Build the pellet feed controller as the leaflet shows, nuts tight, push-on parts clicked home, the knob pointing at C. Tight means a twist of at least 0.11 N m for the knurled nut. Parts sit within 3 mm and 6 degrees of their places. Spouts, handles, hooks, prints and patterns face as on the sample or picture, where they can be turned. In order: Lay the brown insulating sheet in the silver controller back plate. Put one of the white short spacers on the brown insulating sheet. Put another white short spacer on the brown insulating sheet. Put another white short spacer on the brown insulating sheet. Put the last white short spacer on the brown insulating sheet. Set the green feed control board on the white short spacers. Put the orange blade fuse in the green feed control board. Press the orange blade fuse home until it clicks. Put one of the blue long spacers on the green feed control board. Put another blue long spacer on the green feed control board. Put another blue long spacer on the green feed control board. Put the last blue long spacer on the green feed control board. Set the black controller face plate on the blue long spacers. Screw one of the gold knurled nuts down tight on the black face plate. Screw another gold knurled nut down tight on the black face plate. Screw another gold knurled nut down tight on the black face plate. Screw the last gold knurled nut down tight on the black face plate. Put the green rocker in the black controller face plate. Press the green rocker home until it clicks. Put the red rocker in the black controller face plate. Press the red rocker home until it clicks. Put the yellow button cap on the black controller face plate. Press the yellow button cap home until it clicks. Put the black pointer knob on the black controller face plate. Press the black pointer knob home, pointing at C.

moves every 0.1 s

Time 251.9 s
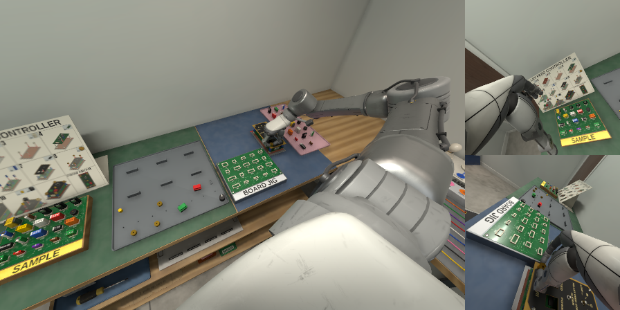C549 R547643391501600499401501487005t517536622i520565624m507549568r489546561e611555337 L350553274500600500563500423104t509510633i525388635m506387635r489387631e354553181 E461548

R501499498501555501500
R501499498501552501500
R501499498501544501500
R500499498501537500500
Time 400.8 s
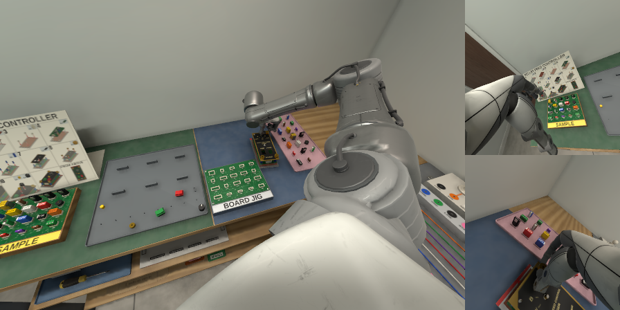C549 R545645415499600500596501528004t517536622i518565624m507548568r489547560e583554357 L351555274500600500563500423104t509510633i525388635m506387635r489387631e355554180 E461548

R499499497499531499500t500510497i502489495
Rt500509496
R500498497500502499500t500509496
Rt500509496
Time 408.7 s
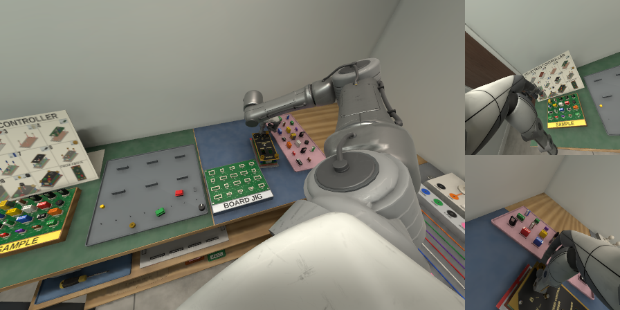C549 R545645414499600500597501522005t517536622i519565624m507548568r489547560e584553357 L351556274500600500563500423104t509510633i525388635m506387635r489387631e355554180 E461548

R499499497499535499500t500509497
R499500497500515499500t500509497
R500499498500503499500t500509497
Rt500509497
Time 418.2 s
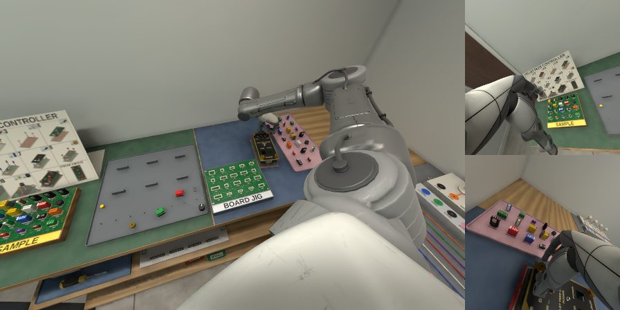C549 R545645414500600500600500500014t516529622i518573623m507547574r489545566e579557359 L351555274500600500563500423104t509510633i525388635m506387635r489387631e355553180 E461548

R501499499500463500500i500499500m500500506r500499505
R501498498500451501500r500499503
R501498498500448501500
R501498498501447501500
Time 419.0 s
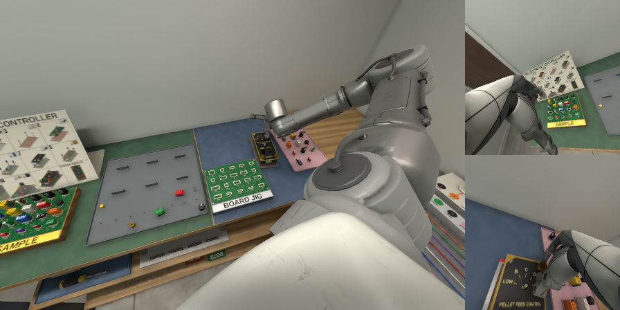C549 R545645414501600499514501599014t516529622i518572623m507547580r489543571e601543346 L351555274500600500563500423104t509510633i525388635m506387635r489387631e354553181 E461548

R502498498500447502500
R502499499500449502500
R501499499500451502500
R500498501501452502500e487492510
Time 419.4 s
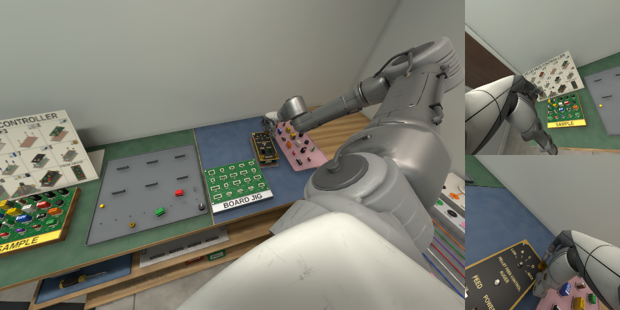C549 R545645414501600499442501582014t516529622i518572623m507547580r489543571e604539342 L350555274500600500563500423104t509510633i525388635m506387635r489387631e354553181 E461548

R500497502501450501500e481499516
R500497500500448500500
R502500497498447499500
R501499499499448500500
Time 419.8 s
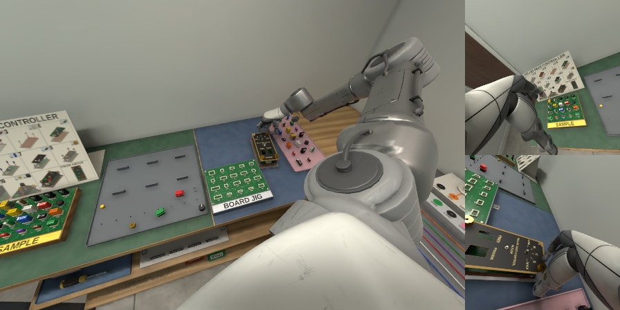C549 R546645414501600501402501520014t516529622i518572623m507547580r489543571e596542349 L350556274500600500563500423104t509510633i525388635m506387635r489387631e355553180 E461548

R500499500499448500500
R500499499499447500500e454531527
R499498499499447500500
R497497499499447499500
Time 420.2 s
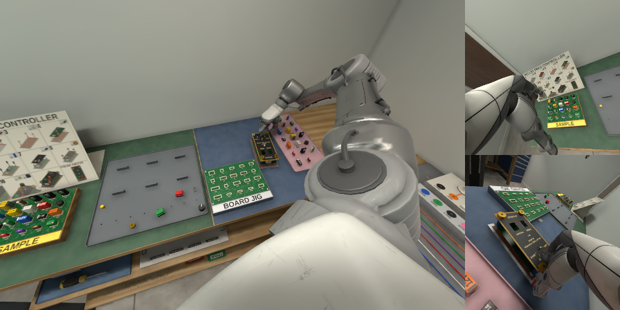C549 R546646414499600501416500445014t516529622i518572623m507547580r489543571e580553358 L351556274500600500563500423104t509510633i525388635m506387635r489387631e354553180 E461548

R498498497499447498500
R498498497499457499500
R498498498499478499500
hold
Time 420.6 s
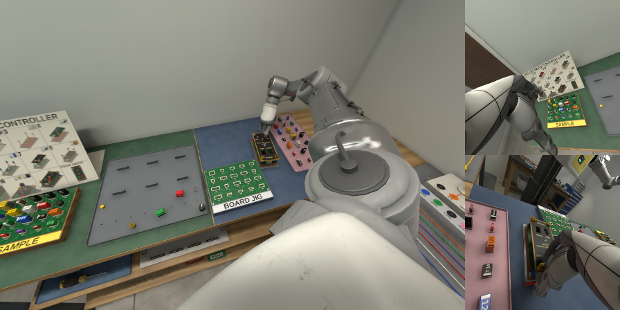C549 R546645414500600500460500408014t516529622i518572623m507547580r489543571e565561363 L351556274500600500563500423104t509510633i525388635m506387635r489387631e355553180 E461548

R501498498500499499500
hold
hold
R499499498t501504500i500497500
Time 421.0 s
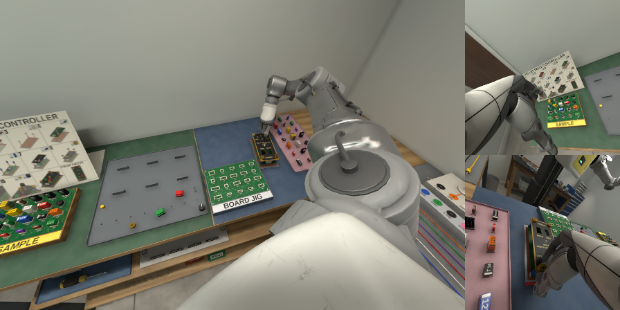C549 R545645414500600500461500408014t516529622i518572623m507547580r489543571e564561363 L351556274500600500563500423104t509510633i525388635m506387635r489387631e355553180 E461548

R499499498t501505500i500496500
R499499498t501505500i500496500
Rt501505500i501495500
Rt500501500i500495500
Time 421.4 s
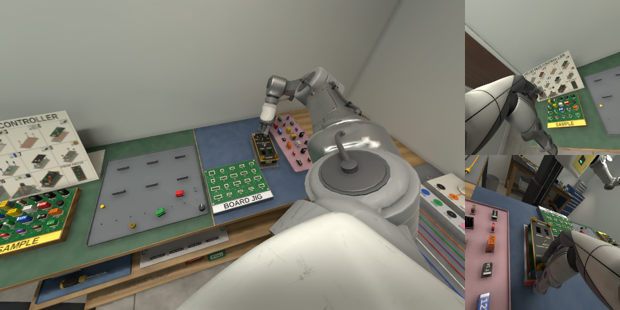C549 R545646414501600500461500408008t517534623i518568623m507547580r489543571e564561363 L351556274500600500563500423104t509510633i525388635m506387635r489387631e355553180 E461548

R500498497500504501500i500495500
R500499498500522500500t500502499i500499500
R501499499501541500500t501507498i501497498m500500499e533485493
R502498499501550500500t501511497i501493497m500500496r500500497
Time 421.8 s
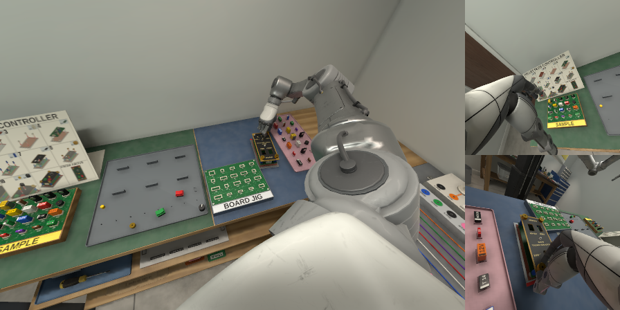C549 R545646414501600500435501424006t517534622i518566624m507547580r489543571e572558361 L351556274500600500563500423104t509510633i525388635m506387635r489387631e355553180 E461548

R503498498500553501500t501513496i502490495
R501498498501554501500t501511496m500500497r500500497
R501497498501554501500t501511496i502489495m500500497r500500497
R501497497501553501500t501511497m500500497r500500497e536474477
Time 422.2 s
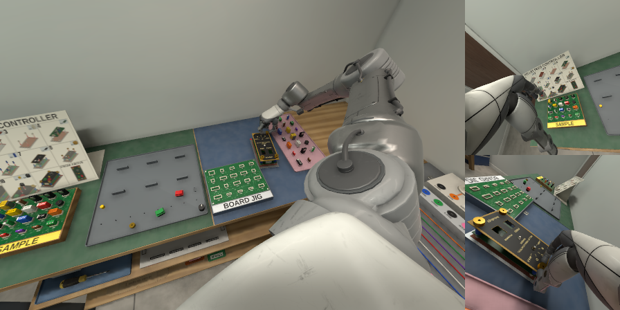C549 R545646414501600499400501492004t517536622i519566623m507547576r489543567e591546353 L351555274500600500563500423104t509510633i525388635m506387635r489387631e354553180 E461548

R500497497501553501500t501511497m500500497r500500497
R500497497501553501500t501511497m500500497r500501497
R500498497501553501500t501511496m500500497r500501497
R500498497501553500500t501511496m500500497r500501497
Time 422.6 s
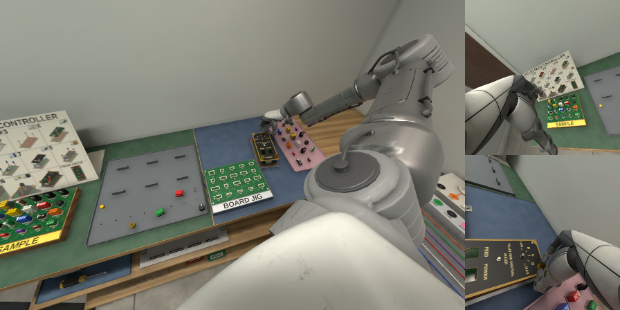C549 R545646414500600499424500565004t517536622i519566623m507547571r489544563e602538344 L351555274500600500563500423104t509510633i525388635m506387635r489387631e354553180 E461548

R500498497501553499500t501511496m500500497
R499498497501553499500t501510496m500501497r500501498
R499498497501553499500t501510496
R499498497501553499500t501510496r500502499e482513516
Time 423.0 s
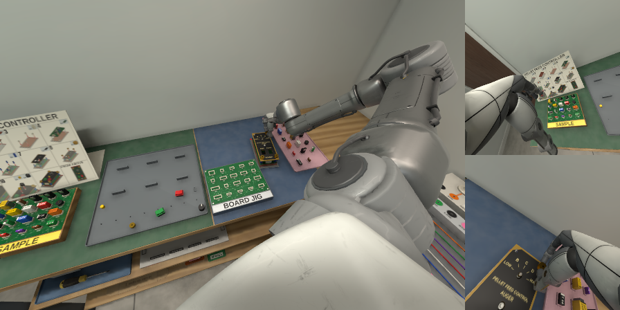C549 R545646414499600499492501600004t517536622i518566623m507548568r489545561e603541343 L350555274500600500563500423104t509510633i525388635m506387635r489387631e354553180 E461548

R499498498501553499500t501510497
R498498498500553499500t501510497
R499498497500553499500t501511497
R499498498500553499500t501510496
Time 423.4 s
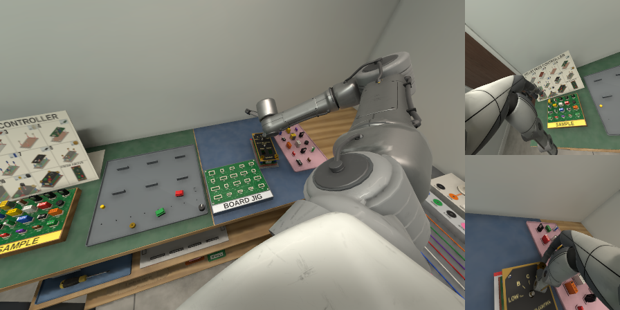C549 R546646414498600500565501576004t517536622i519566623m507548568r489547560e594549351 L351556274500600500563500423104t509510633i525388635m506387635r489387631e355553180 E461548

R499498498500553499500t501510496e462520522
R500498498499553498500t501510496
R500498498499549498500t501510497
R499498498499531499500t501511497
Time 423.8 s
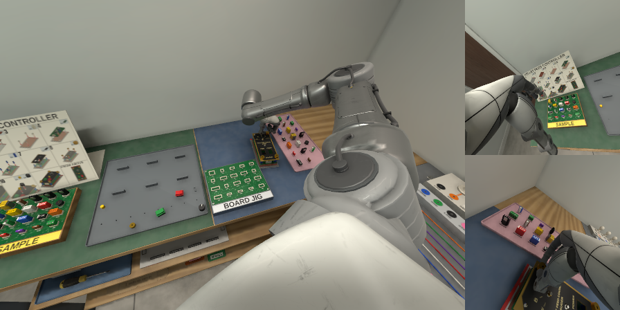C549 R546646414499600500599501510005t517536622i519565623m507548568r489547560e581556358 L351556274500600500563500423104t509510633i525388635m506387635r489387631e355553180 E461548

Rt501511497
R500498498500502500500t501511496
Rt501511496
Rt500508497i501492496
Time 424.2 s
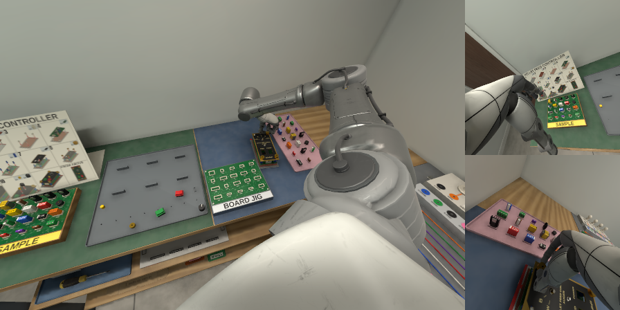C549 R545646414499600500600501500004t517536622i519565623m507548568r489547560e579557359 L351556274500600500563500423104t509510633i525388635m506387635r489387631e355553180 E461548

Rt500503499i500497499
Rt500499500i500501500
hold
Rt500499500
Rt500499500i500501500
Rt500497500i500503500
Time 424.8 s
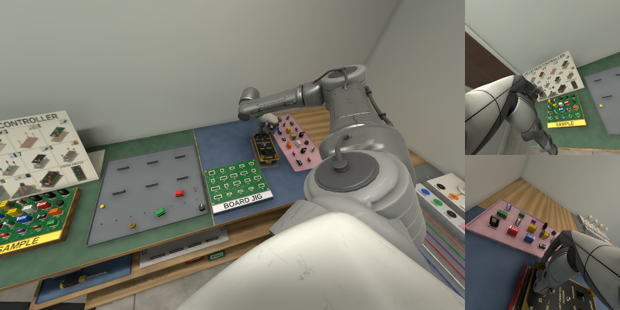C549 R546646414500600500600500500008t517534622i518568624m507548568r489547560e579557359 L351556274500600500563500423104t509510633i525388635m506387635r489387631e355553180 E461548

Rt499494500i499505500m500499504r500499503
Rt499496500m500499506r500499506
Rm500500507
R500498499500496500500m500500507r500499506
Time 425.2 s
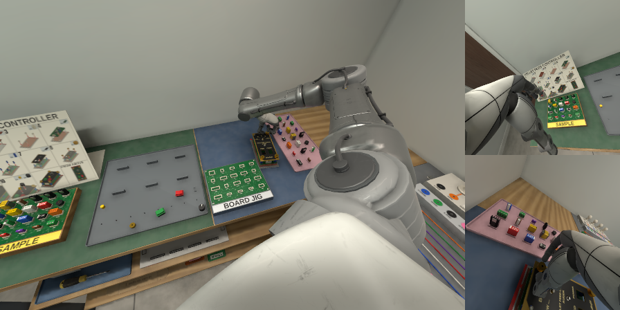C549 R545646414499600500600501500014t516529622i518572624m507547573r489546565e579557359 L351556274500600500563500423104t509510633i525388635m506387635r489387631e355553180 E461548

R501498499500478500500m500500506r500498505
R502499499501459500500m500499505r500498504
R502499498501450500500r500499503e528483487
R501499497500447500500
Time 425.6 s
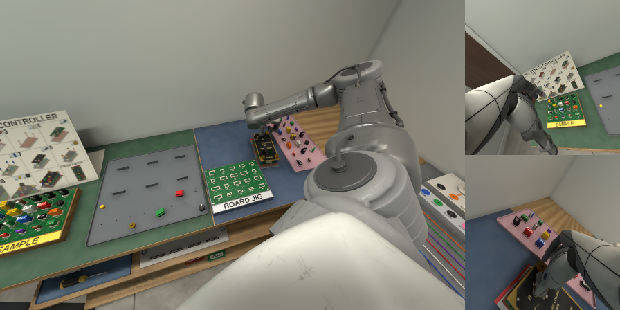C549 R546645414500600500588500548014t516529622i517573624m507547580r489544571e587552355 L351555274500600500563500423104t509510633i525388635m506387635r489387631e355553180 E461548

R500499498500447501500
R500499498500447501500
R501499499500447501500
R501499499500446501500
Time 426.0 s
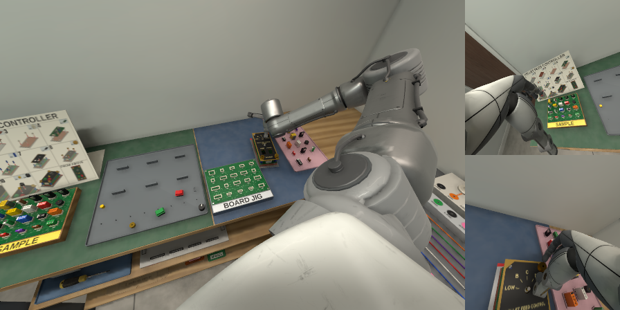C549 R545645414501600499528501596014t516529622i517573624m507547580r489544571e599545347 L351555274500600500563500423104t509510633i525388635m506387635r489387631e355553180 E461548

R501499498501446501500
R502499498500447502500
R502499498500448502500
R501498500500449502500
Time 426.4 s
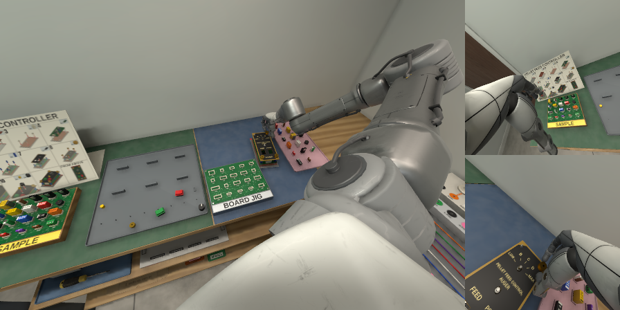C549 R546645414501600500452501588014t516529622i517573624m507547580r489544571e605540342 L350555274500600500563500423104t509510633i525388635m506387635r489387631e354553181 E461548

R500498501500449501500e483493513
R499497501500448501500
R502500498499447500500
R502499499499447500500
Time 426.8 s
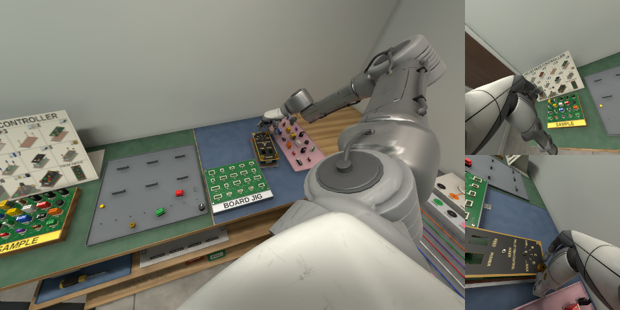C549 R545645414500600501405500530014t516529622i518573624m507547580r489544571e598540348 L350555274500600500563500423104t509510633i525388635m506387635r489387631e355553180 E461548

R501499499499447500500
R500499498499447500500
R499499498499447500500
R499498499499447499500
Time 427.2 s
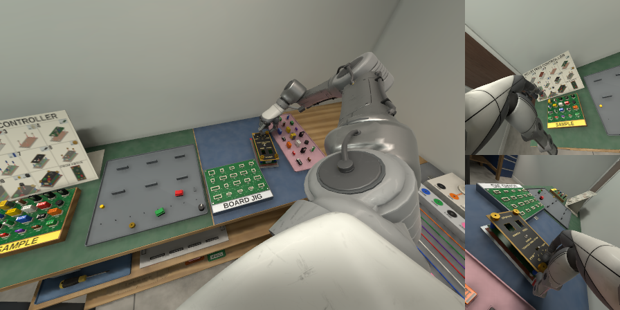C549 R546645414499600501411500454014t516529622i518573624m507547580r489544571e583552357 L351555274500600500563500423104t509510633i525388635m506387635r489387631e354553180 E461548

R499498498500447499500
R498498497500450499500
R498498498499467499500
R499498498499487498500
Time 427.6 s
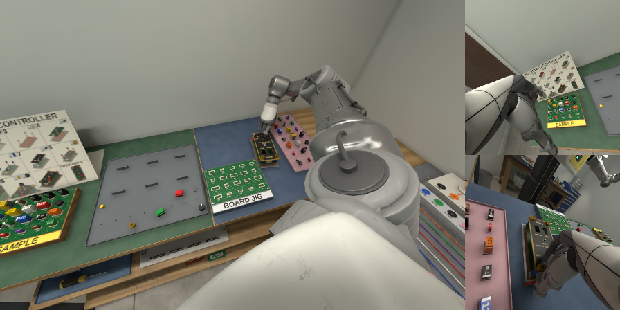C549 R546645414499600501459500409014t516529622i518573624m507547580r489544571e566561363 L351555274500600500563500423104t509510633i525388635m506387635r489387631e355553180 E461548

hold
hold
R500499498500500500500t500502500i500498500
Rt501505500i501495500
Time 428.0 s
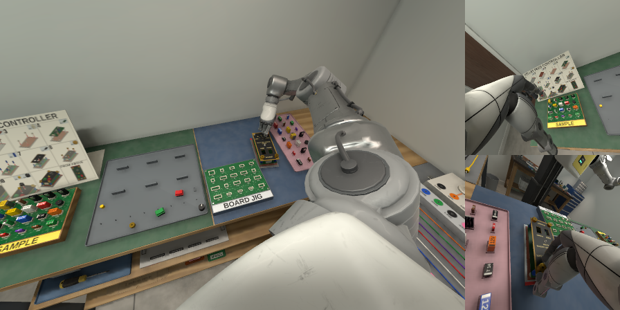C549 R545645414500600500461500408013t516530622i518572624m507547580r489544571e565561363 L351555274500600500563500423104t509510633i525388635m506387635r489387631e355553180 E461548

hold
Rt501505500i501495500
Rt500502500i500495500
Rt500500499i500495500
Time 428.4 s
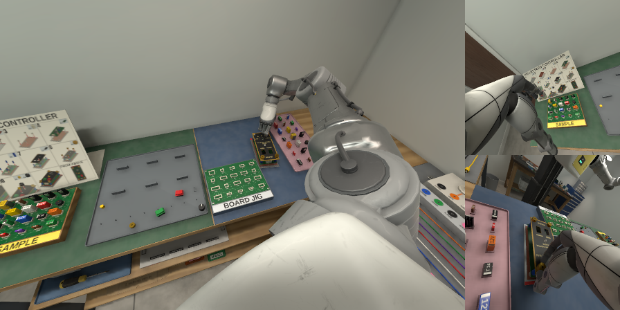C549 R545645414500600500461500408006t517534623i518566624m507547580r489544571e565561363 L351555274500600500563500423104t509510633i525388635m506387635r489387631e355553180 E461548

Rt500501500i500499500
Rt501506498i501496498m499500499r500500499
Rt501511497i501493496m500500497r500500497
Rt501513496i502490495m500500496
Rt501512496r500500497
Rt501511496m500500497r500500497
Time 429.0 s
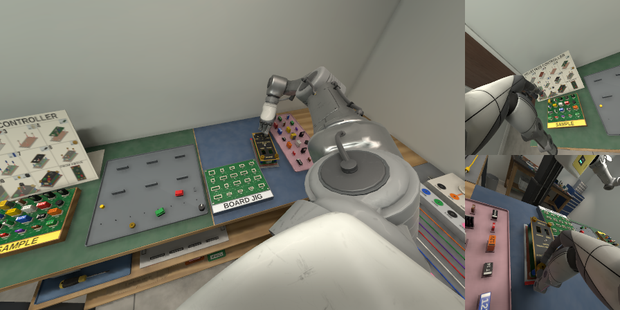C549 R545645414500600500461500408004t517535622i519565623m507547576r489544568e565561363 L351555274500600500563500423104t509510633i525388635m506387635r489387631e355553180 E461548

Rt501511497m500500497r500500497
Rt501511497m500500497r500500497
R500498497500502500500t501511497m500500497r500500497
R501498497500519500500t501511496m500500497r500501497e512494497
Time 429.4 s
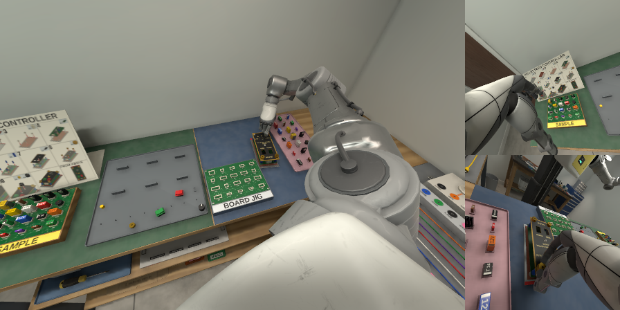C549 R545645414500600500460500408004t517535622i519565623m507547573r490544565e565561363 L351555274500600500563500423104t509510633i525388635m506387635r489387631e355553180 E461548

R501499498500540500500t501511496m500500497r500501497
R501498498500551500500t501512496m500500497
R502498498501553501500t501511497m500501498r500501498
R502498498501553501500t501511497m500501498
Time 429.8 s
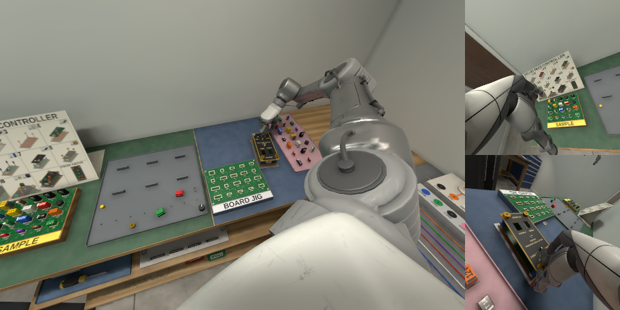C549 R545646414501600500412501452004t517535622i519565623m507547569r489545562e582553358 L351555274500600500563500423104t509510633i525388635m506387635r489387631e355553180 E461548

R501498497501553501500e540472478
R501498497501554501500t501511497i501490496m500501499r499501499
R501498497501554501500t501511497
R500498497501554501500t501511497
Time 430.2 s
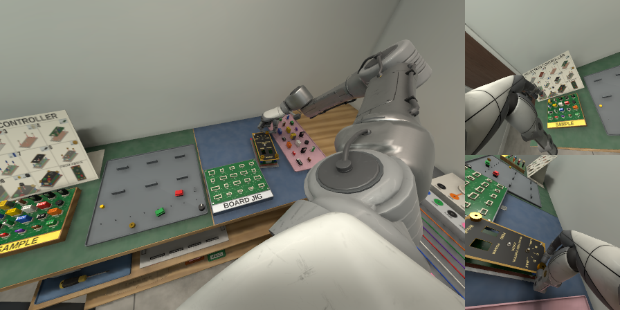C549 R546645414500600499404501528005t517536622i518565624m507548568r489546560e597541348 L351555274500600500563500423104t509510633i525388635m506387635r489387631e354553180 E461548

R500498497501553501500t501511496
R500498496500553500500
R500499496500553499500t501511496
R500499497501553499500t501510497i502489495
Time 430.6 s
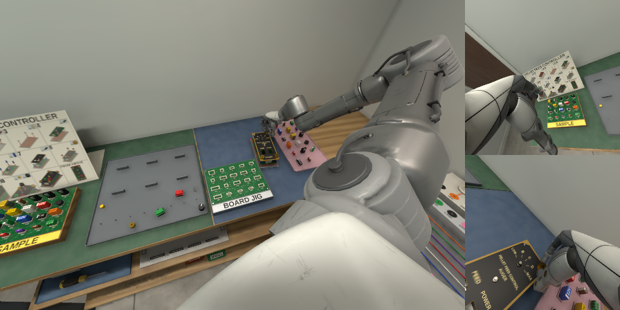C549 R546645414500600499452501588004t517537622i518566624m507548568r488546560e604539342 L350555274500600500563500423104t509510633i525388635m506387635r489387631e354553180 E461548

R499498497501553500500t500510497
R499498497501553500500t500510497
R499499497500553499500t500510497e478516519
R499499497500554499500t500510497
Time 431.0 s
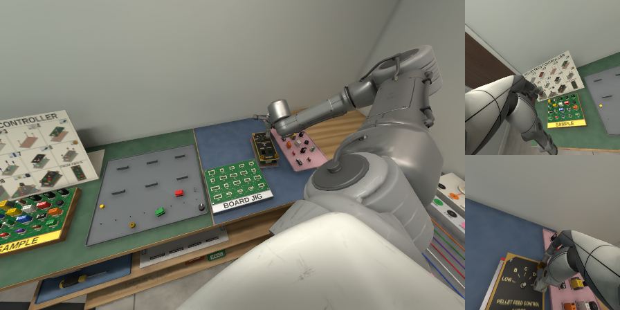C549 R546645414498600500528501596004t517536622i518566624m507548568r488546560e600544346 L350555274500600500563500423104t509510633i525388635m506387635r489387631e354553180 E461548

R499499497500553498500t500510496
R499499498500553498500t500510496
R499499498500553498500t500510496e462521522
R500498498499553499500t500510497
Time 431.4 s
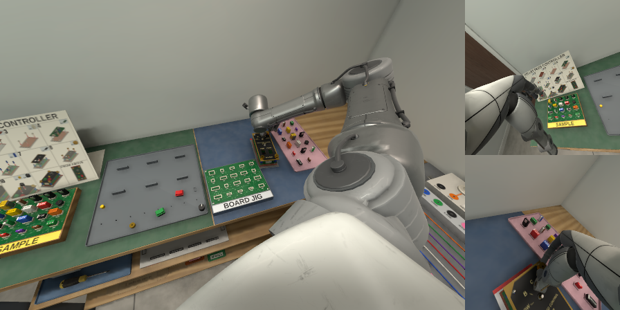C549 R546646414499600501588501548004t517536622i518566624m507548568r488546560e588552355 L351555274500600500563500423104t509510633i525388635m506387635r489387631e355553180 E461548

R500498498499551499500t500510497
R500498498499534499500t500510497
Rt500511496
R500498497500502499500t500510496
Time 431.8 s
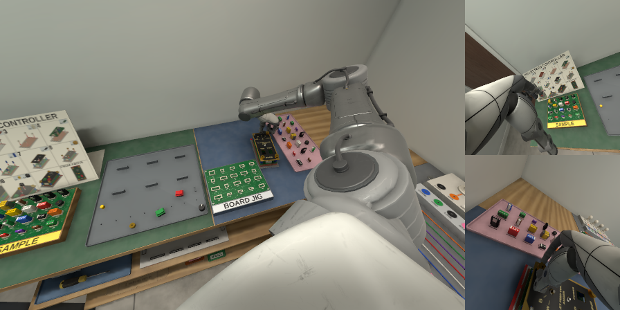C549 R546645414499600500600501501005t517536622i518565623m507548568r488546560e579557358 L351556274500600500563500423104t509510633i525388635m506387635r489387631e355553180 E461548

Rt500510496
Rt500510496
Rt500508497i501491496
Rt500503499i501497499
Rt500499500i500501500
hold
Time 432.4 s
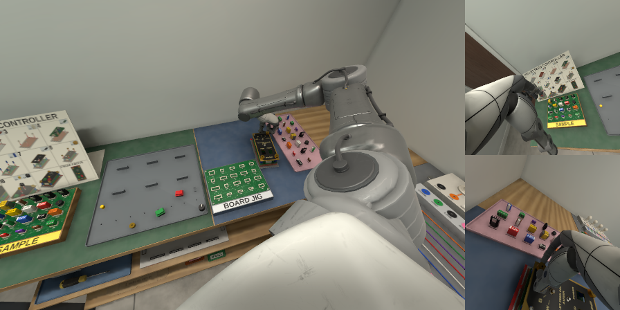C549 R546645414500600500600500501007t517535622i519567624m507548568r488546560e579557359 L351555274500600500563500423104t509510633i525388635m506387635r489387631e355553180 E461548

Rt500499500
Rt500499500i500501500
R500499499t500497500i500502500
Rt499495500i499505499m500499503r500499503
Rm500499507r501498506
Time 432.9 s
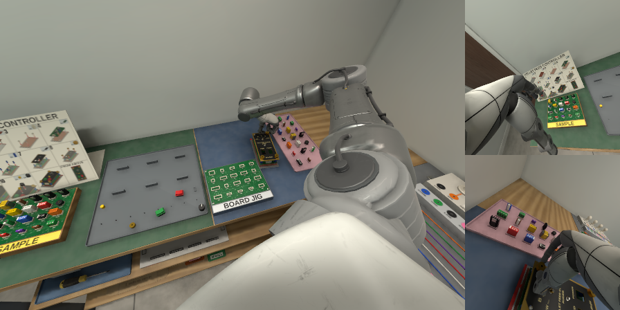C549 R546645414500600500600500501011t517532622i518569624m507548568r488546561e579557359 L351555274500600500563500423104t509510633i525388635m506387635r489387631e355553180 E461548

Ri499503500m500498508r501497507
R501499499500498500500t500499500m500499508r501498507
R501499499500481500500m500500506r500499505
R501499500500460500500e521488491
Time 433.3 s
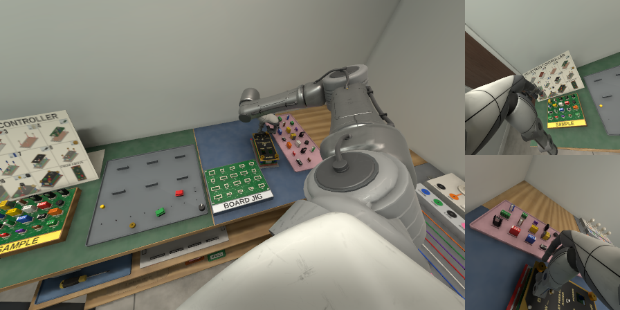C549 R546645414500600500599500512014t516529622i518573624m507546578r490543569e581556358 L351556274500600500563500423104t509510633i525388635m506387635r489387631e355553180 E461548

R502499498500450500500r500500502
R501498497500447501500
R501499498501447501500e530479482
R501499499501447501500
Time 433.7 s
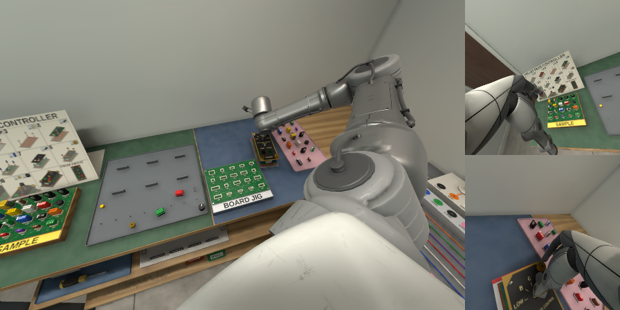C549 R546645414501600500564500577014t516529622i518573624m507547580r490543571e593548352 L351555274500600500563500423104t509510633i525388635m506387635r489387631e355553180 E461548

R500499499500447501500
R501499498500447501500
R502499498500447501500
R502499498500446501500
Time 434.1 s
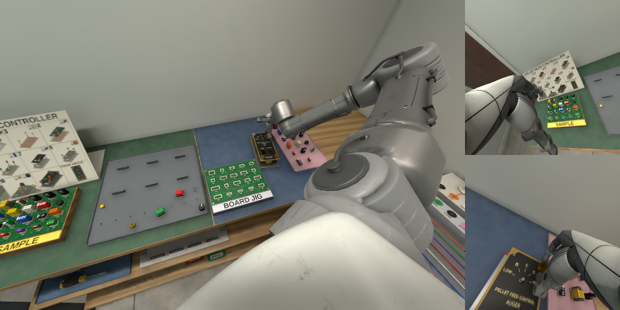C549 R546645414501600500491500600014t516529622i518573624m507547580r490543571e603541344 L351555274500600500563500423104t509510633i525388635m506387635r489387631e355553180 E461548

R501499499500446502500
R501499499499447502500
R501499500500447501500e483493513
R500497501501447501500
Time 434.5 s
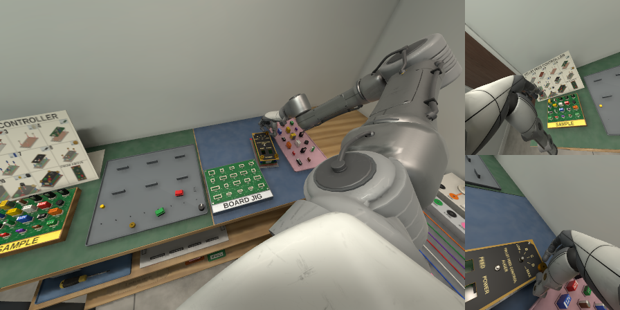C549 R545645414500600500423500564014t516529622i518573624m507547580r490543571e601538345 L350555274500600500563500423104t509510633i525388635m506387635r489387631e354553181 E461548

R501499499499447500500
R501499499499447500500
R501499499499447500500
R501498498499447500500
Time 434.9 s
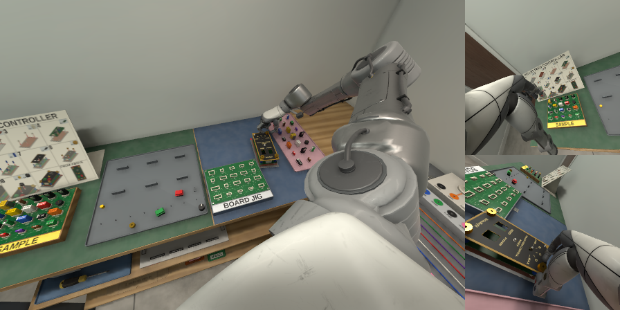C549 R546645414500600501400500491014t516529622i518573624m507547580r490543571e590545353 L351555274500600500563500423104t509510633i525388635m506387635r489387631e354553180 E461548

R500498498499447499500
R499499499499448499500
R498499498499447499500
R498498497499449499500
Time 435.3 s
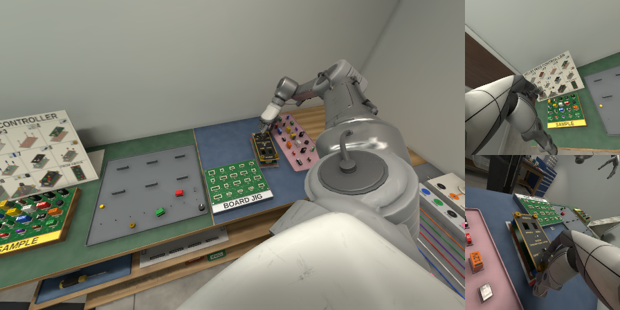C549 R546645414499600501436500423014t516529622i518573624m507547580r490543571e572557361 L351555274500600500563500423104t509510633i525388635m506387635r489387631e355553180 E461548

R498497498499467499500
R499497498499487499500
hold
R501499497500500499500
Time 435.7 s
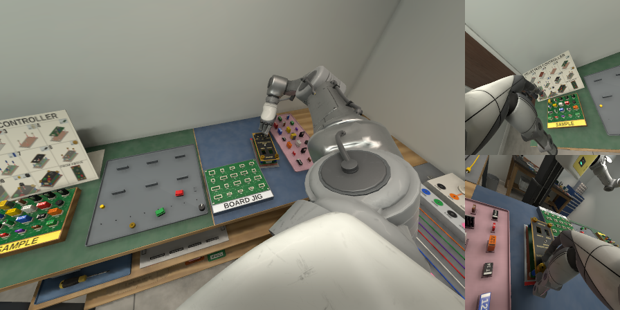C549 R546645414499600500462500408014t516529622i518573624m507547580r490543571e565561363 L351555274500600500563500423104t509510633i525388635m506387635r489387631e355553180 E461548

R500499498
Rt500501500i500498500
Rt501505500i501495500
hold
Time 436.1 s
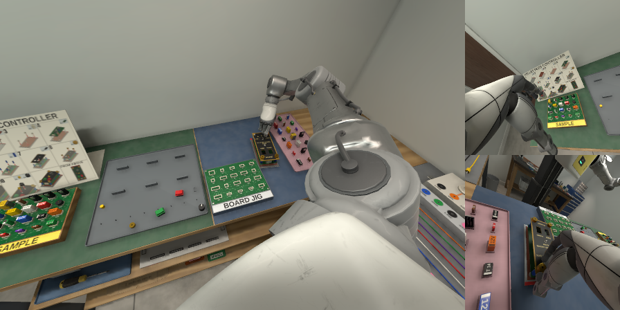C549 R546645414500600500461500408012t516530622i518571624m507547580r490543571e564561363 L351555274500600500563500423104t509510633i525388635m506387635r489387631e355553180 E461548

Rt501505500i501495500
Rt501505500i501495500
Rt500499500i500495500
Rt500499500i500497500
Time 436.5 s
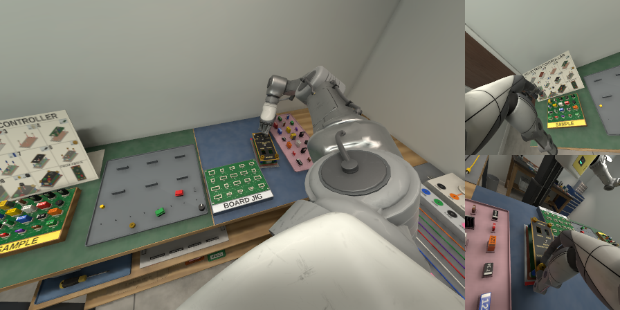C549 R545645414500600500461500408007t517533623i518565624m507547580r490543571e564561363 L351555274500600500563500423104t509510633i525388635m506387635r489387631e355553180 E461548

Rt501507498i501494497m500500499r500500499
Rt501515495i502488494m500500497r500500497
Rt502521492i503483490m500500496
Rt502519493r500500497
Rt502519493m500500497r500500497
Rt502519493m500500497r500500497
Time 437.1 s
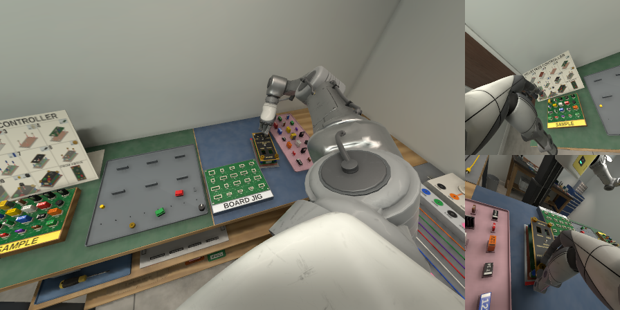C549 R546645414500600500461500408004t517535622i519564623m507547576r490543567e564561363 L351555274500600500563500423104t509510633i525388635m506387635r489387631e355553180 E461548

Rt502519493m500500497r500500497
R500498498500502500500t501519493m500500497r500501497
R500499498500511500500t501519493m500500497r500501497
R500499498501523500500t501519493m500500497r500501497e515492498
